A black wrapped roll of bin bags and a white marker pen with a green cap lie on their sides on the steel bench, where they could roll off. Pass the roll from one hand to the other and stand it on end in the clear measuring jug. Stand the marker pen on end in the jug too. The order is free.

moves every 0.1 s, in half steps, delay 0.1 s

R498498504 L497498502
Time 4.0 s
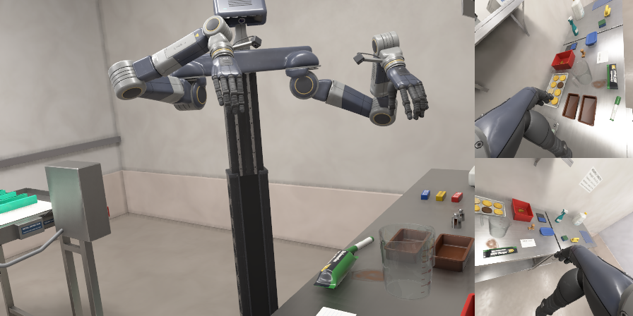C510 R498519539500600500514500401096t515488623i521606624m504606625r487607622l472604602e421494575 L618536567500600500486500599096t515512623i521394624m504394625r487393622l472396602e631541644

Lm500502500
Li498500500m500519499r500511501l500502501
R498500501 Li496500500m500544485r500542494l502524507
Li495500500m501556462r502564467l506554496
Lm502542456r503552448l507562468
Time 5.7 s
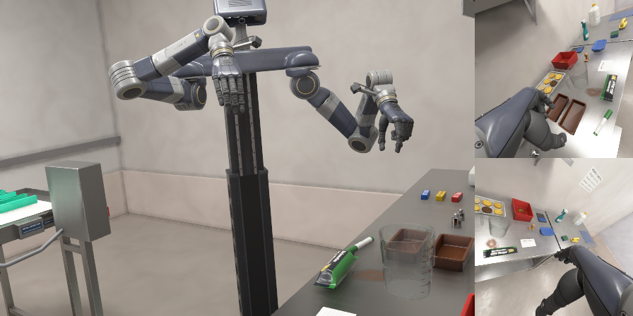C510 R498519539500600500514500401096t515488623i521606624m504606625r487607622l472604602e421495575 L607566566477596484465507593031t515485624i515422625m506456574r490460566l478461560e608571656

L463596501487482524500t500499500i500503500m500501500r500499500l501500500e359578530
L463594501488482522500t500498500i500502500m500500501
L465588500489482521500t500496500i500506500m500500501
L467580499488484519500t501480496i502521495m500500497r500500498l500500498
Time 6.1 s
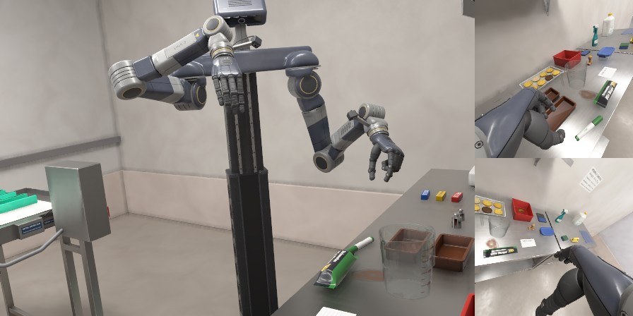C510 R498519539500600500514500401096t515488623i521606624m504606625r487607622l472604602e421494575 L599587565464589471451508587024t515481624i515427625m506457575r490459566l479461560e572586660

L468576498490484518500t500497500i500503500m500500499r500501500l500500499e332502460
L467580499491484520500t500504501i499493501e364484469
L464586503491484520500m500500502r500500501l500500501e391478487
L474570504492486517500
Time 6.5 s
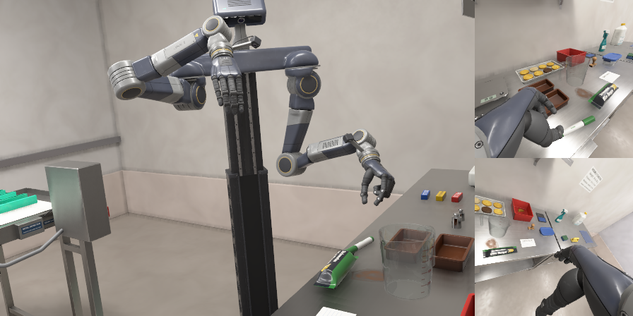C510 R498519539500600500514500401096t515488623i521606624m504606625r487607622l472604602e421494575 L591604564456580459439507579020t515478624i515429625m506457574r490460566l479461559e540584653

L483548503493490511500
L490526504497494507500e485494507
L495512503499498503500e503500512
hold
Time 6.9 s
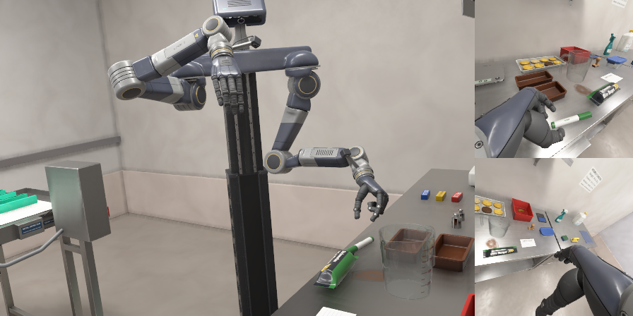C510 R498519539500600500514500401096t515488623i521606624m504606625r487607622l472604602e421494575 L588612564453576454435505576023t515480625i515427625m506457574r490460566l479461560e535582654

L501500502
hold
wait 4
L500498504
hold
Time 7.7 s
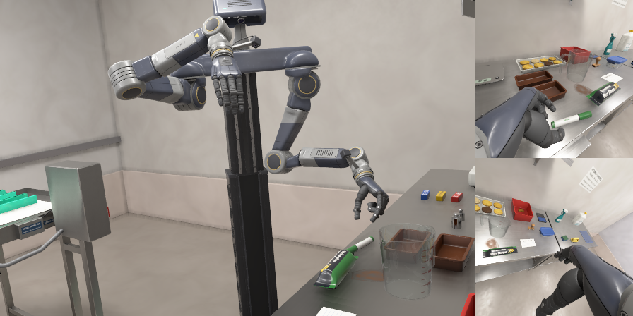C510 R498519539500600500514500401096t515488623i521606624m504606625r487607622l472604602e421494575 L589612564453576454435505576023t515480625i515427625m506457574r490460566l479461560e535582654

hold
L501514494
L502530485t500499500i500501500
L501542478
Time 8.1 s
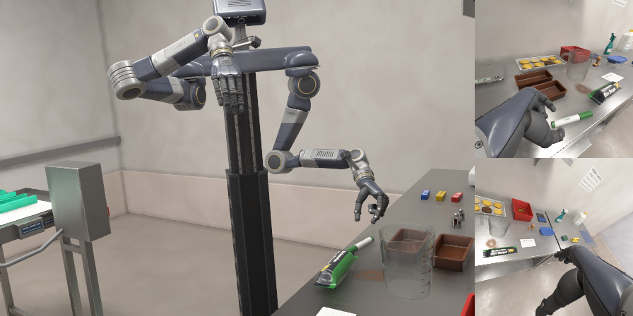C510 R498519539500600500514500401096t515488623i521606624m504606625r487607622l472604602e421494575 L589615563453576454435505576023t515480625i515427625m506457574r490460566l479461560e536583655

L501548476t500498500
L501544483t500494499i500505499m500500499
L500536493t500497500i500503500m500499500
L499528498t500492499i501507499m500500499r500500499l500500499
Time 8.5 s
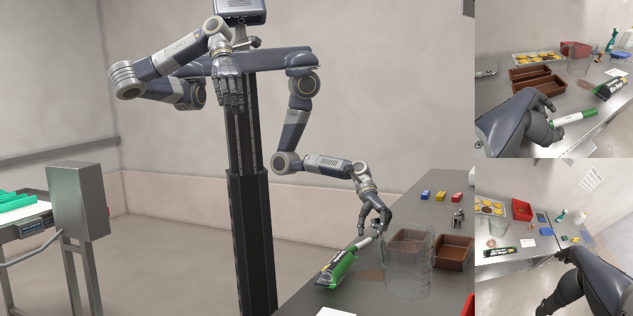C510 R498519539500600500514500401096t515488623i521606624m504606625r487607622l472604602e421494575 L589625558453576455435505576017t515475624i515430625m506457574r490460566l479461560e541584655

L501522502t500501500i500500501m500500501r500500501l501500500
L501512502r500500501
L499508503r500500501l500500501
Lt496504501
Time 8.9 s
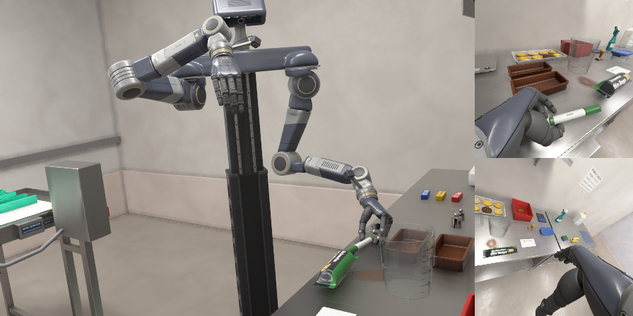C510 R498519539500600500514500401096t515488623i521606624m504606625r487607622l472604602e421494575 L589627558453575454435506576015t518473624i515430626m506457574r490460566l479461560e542584655

Lt495505501
Li499500499
Lt494506501
Lt495502501i500503500
L497504502t497497499i501507499m500500499r500500499l500500499
L498502501500500500500t498491498i502512498m500500497r500500497l501500497
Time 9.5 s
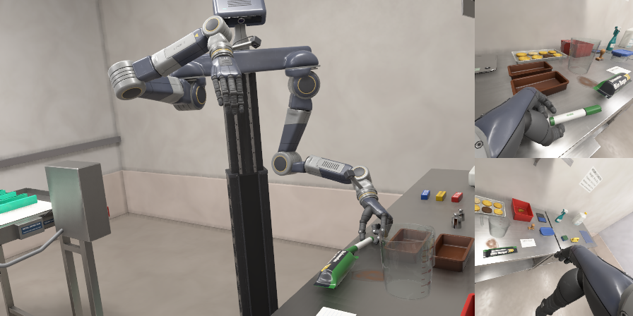C510 R498519539500600500514500401096t515488623i521606624m504606625r487607622l472604602e421495575 L589627558453576454435505576013t518473624i515433625m506457574r490460566l478461560e542584655

L498500501t498486496i502515495
Lt499486496i502513496m500500497r500500497l501499497
Lt499491498i501508498m500500497r500500497l501500497
Lt499496500i500502500m500500497r500500497
